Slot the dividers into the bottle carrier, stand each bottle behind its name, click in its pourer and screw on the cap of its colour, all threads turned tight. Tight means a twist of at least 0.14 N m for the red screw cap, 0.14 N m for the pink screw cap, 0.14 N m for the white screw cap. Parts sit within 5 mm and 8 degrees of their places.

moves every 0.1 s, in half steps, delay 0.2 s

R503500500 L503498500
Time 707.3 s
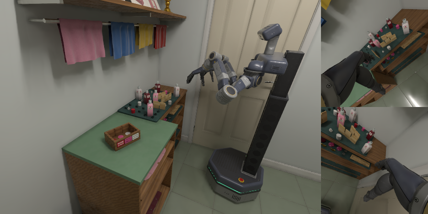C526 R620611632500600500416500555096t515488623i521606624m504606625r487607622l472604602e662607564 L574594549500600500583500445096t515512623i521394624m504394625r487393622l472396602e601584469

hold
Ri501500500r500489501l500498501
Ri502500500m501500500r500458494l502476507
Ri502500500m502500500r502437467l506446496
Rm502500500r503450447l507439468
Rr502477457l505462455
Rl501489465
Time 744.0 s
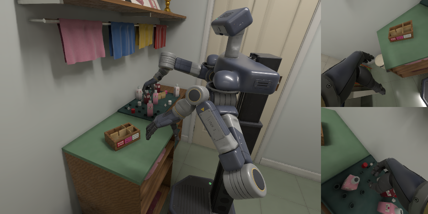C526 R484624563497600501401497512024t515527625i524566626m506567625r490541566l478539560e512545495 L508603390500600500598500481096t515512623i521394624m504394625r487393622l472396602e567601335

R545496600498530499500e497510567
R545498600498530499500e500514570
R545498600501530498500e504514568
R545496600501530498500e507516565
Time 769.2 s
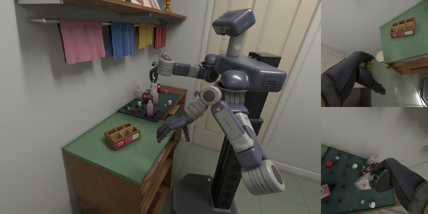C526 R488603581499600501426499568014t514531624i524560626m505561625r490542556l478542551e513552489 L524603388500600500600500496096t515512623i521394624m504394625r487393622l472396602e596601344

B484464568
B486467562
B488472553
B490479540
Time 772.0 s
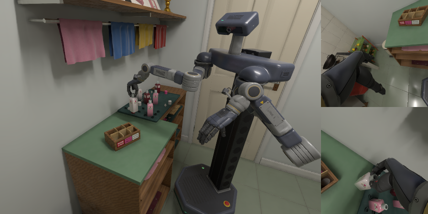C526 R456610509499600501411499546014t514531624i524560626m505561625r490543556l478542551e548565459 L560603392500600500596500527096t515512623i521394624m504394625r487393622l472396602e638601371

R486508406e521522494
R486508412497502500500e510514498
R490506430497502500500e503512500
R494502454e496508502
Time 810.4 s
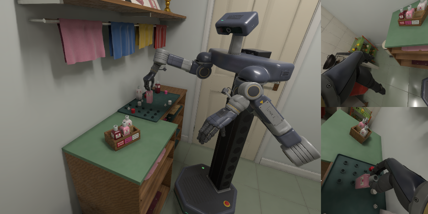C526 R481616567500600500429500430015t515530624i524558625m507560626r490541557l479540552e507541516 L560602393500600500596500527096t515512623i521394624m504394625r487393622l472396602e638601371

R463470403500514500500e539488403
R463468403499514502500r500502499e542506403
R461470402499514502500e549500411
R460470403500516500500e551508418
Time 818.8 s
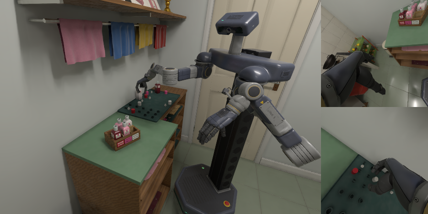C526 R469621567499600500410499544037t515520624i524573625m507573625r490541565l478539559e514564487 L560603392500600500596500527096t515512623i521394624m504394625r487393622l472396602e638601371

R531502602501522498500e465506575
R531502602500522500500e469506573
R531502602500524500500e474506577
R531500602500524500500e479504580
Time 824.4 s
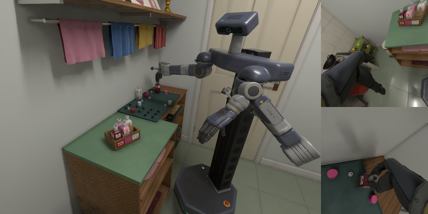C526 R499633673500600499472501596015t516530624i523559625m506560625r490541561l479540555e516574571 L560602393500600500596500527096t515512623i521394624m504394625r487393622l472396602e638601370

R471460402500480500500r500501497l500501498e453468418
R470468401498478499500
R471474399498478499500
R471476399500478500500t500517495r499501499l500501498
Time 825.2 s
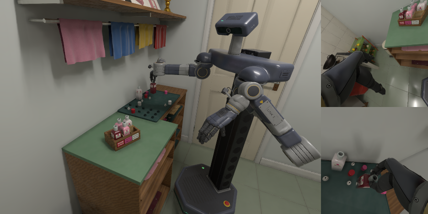C526 R486620633500600501445499583015t515530624i523559625m507560625r490542557l478541551e502565534 L560602393500600500596500527096t515512623i521394624m504394625r487393622l472396602e638601371

R470476401500478500500e504486421
R470478401498478499500e510486421
R470478401499478502500e514488422
R471478399499478502500e520488421
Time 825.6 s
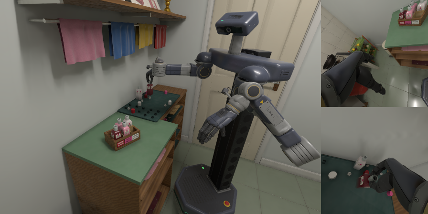C526 R479616611500600501431500573015t515530624i523559625m507560625r490543556l478541551e503562515 L560602393500600500596500527096t515512623i521394624m504394625r487393622l472396602e638601371

R470478401500478500500e525486425
R470480401498478499500e528488427
R470478401498478499500e532490428
R470478401500478500500e536490434
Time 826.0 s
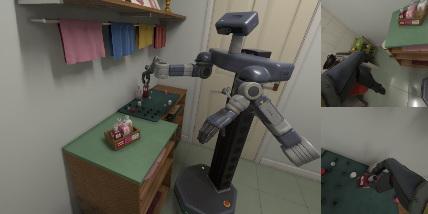C526 R472612588500600501420499560015t515530624i523559625m507560625r490543556l478541551e509560498 L560603393500600500596500527096t515512623i521394624m504394625r487393622l472396602e638601370

R470480401500478500500e539490436
R470478401499478502500e541490440
R470478401499478502500e541492446
R470478401500478500500e541492453
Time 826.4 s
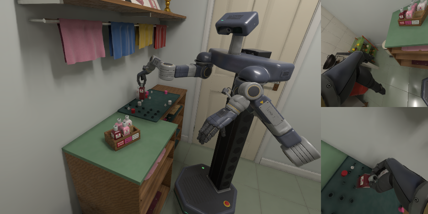C526 R464607563499600501410499544015t515530624i523559625m507560625r490543556l478541551e517558483 L560603393500600500596500527096t515512623i521394624m504394625r487393622l472396602e638601371

R470478401500478500500e541494456
R468478402500478500500e539496462
R468480402498478499500e535492469
R471480402497478500500e531496474
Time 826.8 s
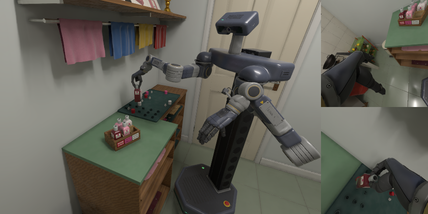C526 R458603544499600501405499530015t515530624i523559625m507560625r490543556l478541551e526556473 L560603392500600500596500527096t515512623i521394624m504394625r487393622l472396602e638601371

R471478402499478502500e529498477
R468478402499478502500e526496480
R468478402499478502500e523492485
R470478404500478500500e516494490
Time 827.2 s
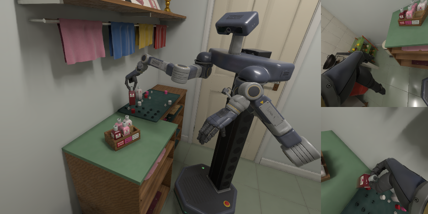C526 R450599519499600500401499512015t515530624i523559625m507560625r490543556l478541551e533556468 L560603392500600500596500527096t515512623i521394624m504394625r487393622l472396602e638601371

R470478404500478500500e511496493
R470478404499478502500e509494495
R468478402499478502500e503492500
R470480401499478502500e495496503
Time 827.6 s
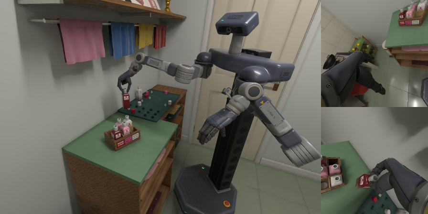C526 R444595499499600500400499497015t515530624i523559625m507560625r490543556l478541551e537554466 L560603392500600500596500527096t515512623i521394624m504394625r487393622l472396602e638601371

R471484402499478502500e491500505
R470492404500478500500e484502510
R469512408500480500500e483510512
R474536417499482502500e478518511
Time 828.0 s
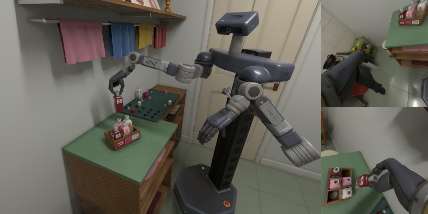C526 R437592477499600500402499480015t515530624i523559625m507560625r490543556l478541551e535554467 L560603392500600500596500527096t515512623i521394624m504394625r487393622l472396602e638601371

R482564442497486500500
R491584470497492500500
R498576490
R502554501
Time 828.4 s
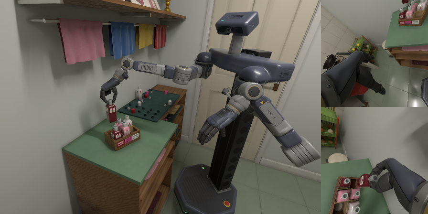C526 R431606460500600500405500468015t515530624i523559625m507560625r490543556l478541551e532561468 L560603392500600500596500527096t515512623i521394624m504394625r487393622l472396602e638601371

R502526504
R503506503
hold
hold
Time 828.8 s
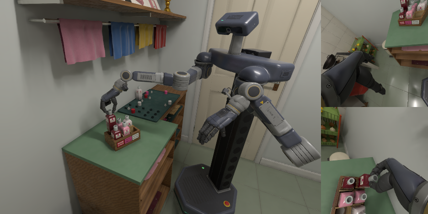C526 R431614459499600499405499467015t515530624i523559625m507560625r490543556l478541551e532566468 L560603392500600500596500527096t515512623i521394624m504394625r487393622l472396602e638601371

R502496504
hold
R502496507
R501496508
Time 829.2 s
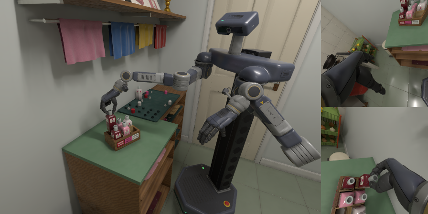C526 R431614459499600499405499468015t515530624i523559625m507560625r490543556l478541551e533566468 L560603392500600500596500527096t515512623i521394624m504394625r487393622l472396602e638601371

hold
hold
hold
R500498500
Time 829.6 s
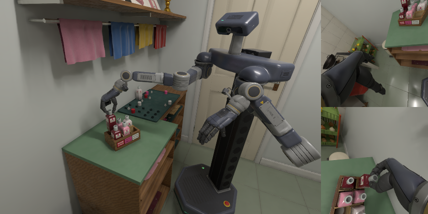C526 R431614460499600500405499468015t515530624i523559625m507560625r490543556l478541551e532566468 L560603392500600500596500527096t515512623i521394624m504394625r487393622l472396602e638601371

R498502499497498500500
R497504500
R500506503e495496503
R503506503
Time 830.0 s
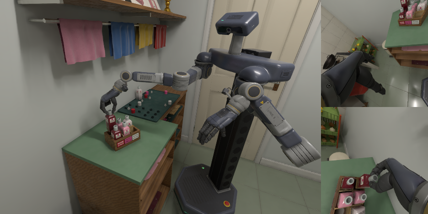C526 R430615460499600499406499467015t515530624i523559625m507560625r490543556l478541551e532566468 L560603392500600500596500527096t515512623i521394624m504394625r487393622l472396602e638601371

R503506503
R509506502
R513506503
R512508502
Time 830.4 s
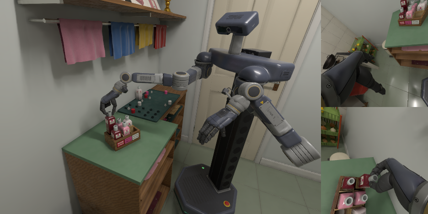C526 R430617459499600498406499467015t515530624i523559625m507560625r490543556l478541551e532566468 L560603392500600500596500527096t515512623i521394624m504394625r487393622l472396602e638601371

R506512502
R500518503
R497522503
R497530503
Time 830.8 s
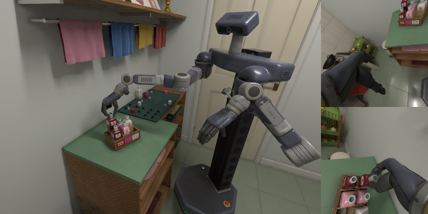C526 R432620459499600498406499467015t515529624i523559625m507560625r490543556l478541551e533568467 L560603392500600500596500527096t515512623i521394624m504394625r487393622l472396602e638601371

R500538503
R500540503
R500538503e495516506
R503528503
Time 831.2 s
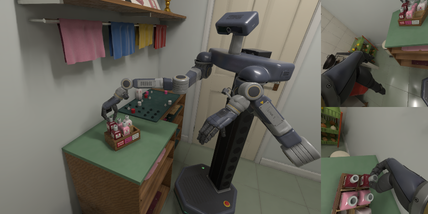C526 R431628459499600498406499467015t515530624i523559625m507560625r490543556l478541551e532573469 L560603392500600500596500527096t515512623i521394624m504394625r487393622l472396602e638601371

R503514503
R503502503
hold
hold
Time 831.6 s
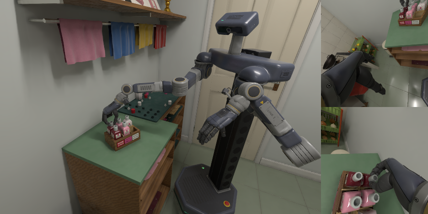C526 R431634459499600498406499467015t515530624i523559625m507560625r490543556l478541551e532574469 L560603392500600500596500527096t515512623i521394624m504394625r487393622l472396602e638601371

R500496503
hold
R502498504t500509498i500496499m500496499
R503498503t499500500i500499500m500499500
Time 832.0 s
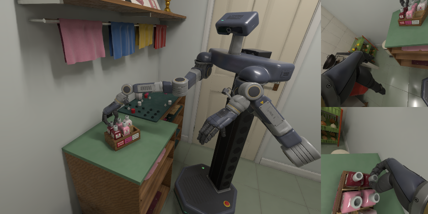C526 R431634459499600498406499467015t515530624i523559625m507560625r490543556l478541551e532574469 L560603392500600500596500527096t515512623i521394624m504394625r487393622l472396602e638601371

Rt500499500i500501500m500501500
Rt500497500i499503500m500503500
Rt500497500i499504500m500504500
Rt500493500i500510500m500509500r500499502l500499501
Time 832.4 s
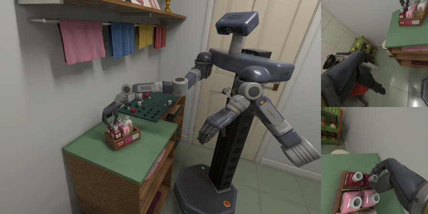C526 R431634459499600498406499467018t514527625i524560626m507561626r490543556l478541551e532574469 L560603392500600500596500527096t515512623i521394624m504394625r487393622l472396602e638601371

Ri500511500m500510500r500497503l501498505
Rt501496500i501508500r500498506l500499504
Rm500503500r500499504l500499503
Rl501499504
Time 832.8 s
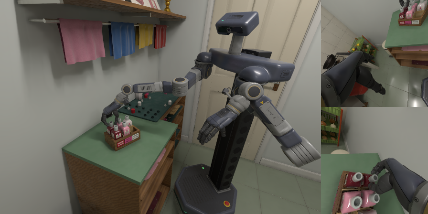C526 R431634459499600498406499467035t514521624i523571626m507571626r490541559l478540554e532574469 L560603392500600500596500527096t515512623i521394624m504394625r487393622l472396602e638601371

Rr500500502l501499504
Rr500500502
R501486506r500500502
R502464510498502499500r500500502l500500501
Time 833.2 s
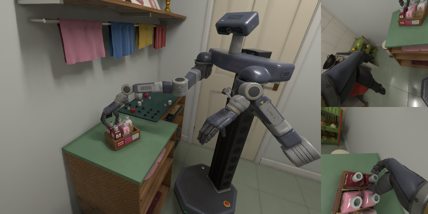C526 R431634459499600498406499467037t515520624i524573626m507573626r490540563l479539558e532574469 L560603392500600500596500527096t515512623i521394624m504394625r487393622l472396602e638601371

R506446531500510500500r500500502
R512440558500520500500r500500502e513468487
R513448583500528500500
R515468599500532500500
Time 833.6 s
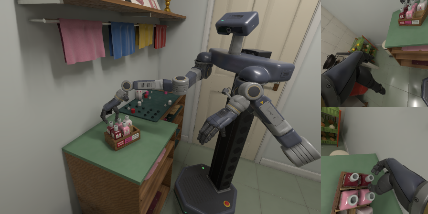C526 R431626464499600498404499472037t515520624i524573626m507573626r490540565l478539559e534570467 L560603392500600500596500527096t515512623i521394624m504394625r487393622l472396602e638601370

R517486606498534499500
R516496608497536500500e499500502
R516502611496536502500e493500505
R519504610493536502500e488500508
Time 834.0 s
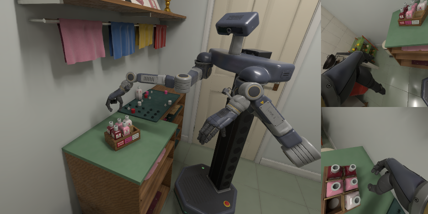C526 R435620488498600497400498500037t515520624i524573626m507573626r490540566l478539559e535568466 L560603392500600500596500527096t515512623i521394624m504394625r487393622l472396602e638601370

R519504610495536503500e482504513
R517502609495536503500e480502515
R517502609493536505500e478504518
R517502609493536505500e476506520
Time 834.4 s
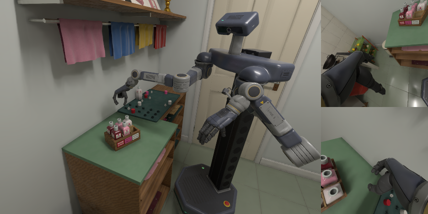C526 R438620512495600493404497528037t515520624i524573626m507573626r490540566l478539559e531568469 L560603392500600500596500527096t515512623i521394624m504394625r487393622l472396602e638601371

R517502609496536505500e474506523
R517502609496536505500e470504527
R517502609495536506500e466502532
R519504608497536507500e467504535
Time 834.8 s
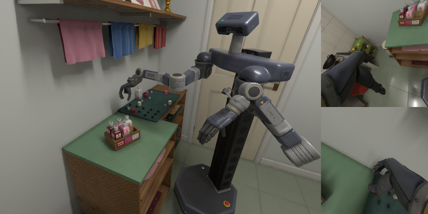C526 R441621533489599491414495550037t515520624i524573626m507573626r490540566l478539559e525569474 L560603392500600500596500527096t515512623i521394624m504394625r487393622l472396602e638601371

R517504606498536506500e468506536
R519502608498536506500e467506540
R519502608497536507500e468506543
R519502608498536509500e467512550
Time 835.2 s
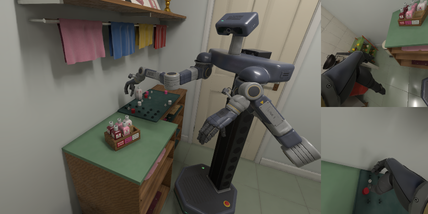C526 R445622559481598493433493574037t515520624i524573626m507573626r490540566l478539559e518570482 L560603392500600500596500527096t515512623i521394624m504394625r487393622l472396602e638601370

R517504606499536507500e469512552
R517504606499536507500e471510551
R518502605499536507500e472510557
R518500605501536508500e475514560
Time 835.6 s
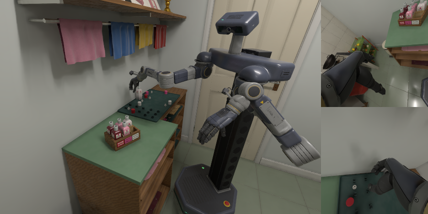C526 R447623580475597497454491588037t515520624i524573626m507573626r490540566l478539559e511572494 L560603393500600500596500527096t515512623i521394624m504394625r487393622l472396602e638601371

R518502605501536508500e477514564
R518504605501536506500e479516570
R517504603502536501500e482520576
R517504603500536500500e486522584
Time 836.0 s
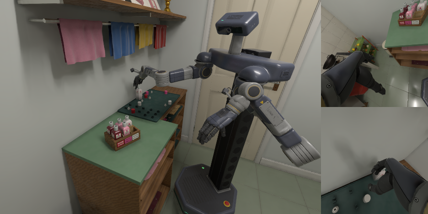C526 R451623606470595505484490598037t515520624i524573626m507573626r490540566l478539559e505574508 L560603393500600500596500527096t515512623i521394624m504394625r487393622l472396602e638601371

R514506591502532501500e491522578
R512508568502524501500
R509506540502514501500
R506502515
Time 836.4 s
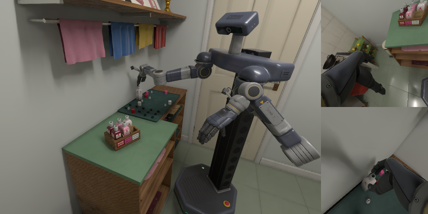C526 R454625626472595512507489599037t515520624i524573626m507573626r490540566l478539559e503579524 L560603393500600500596500527096t515512623i521394624m504394625r487393622l472396602e638601371

hold
R501498498500500500500
hold
hold
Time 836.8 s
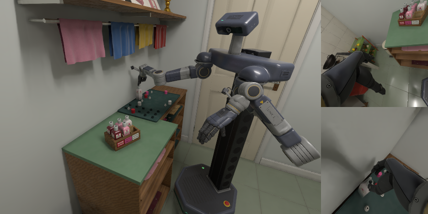C526 R454625628472595513509489599037t515520624i524573626m507573626r490540566l478539559e504579526 L560603393500600500596500527096t515512623i521394624m504394625r487393622l472396602e638601371

hold
R501498498
R501498496
hold
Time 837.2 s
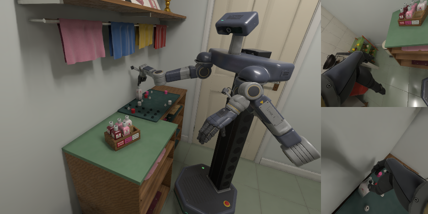C526 R454626628472595513509489599037t515520624i524573626m507573626r490540566l478539559e504579526 L560603393500600500596500527096t515512623i521394624m504394625r487393622l472396602e638601371

hold
hold
R503516500
R503536500
